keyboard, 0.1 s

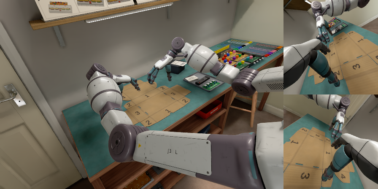R 68 524 923, -14 99 -7, -93 -16 -34, 119, tips 21 -14 152, 30 130 154, 6 130 155. L -142 531 803, 14 98 11, -75 17 -64, 119, tips 21 14 152, 30 -130 154, 6 -130 154. Base. Camera 1431, -6 56 83, 99 11 0

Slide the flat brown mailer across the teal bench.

R> d2 f7 w15 q4 L> f13 w1
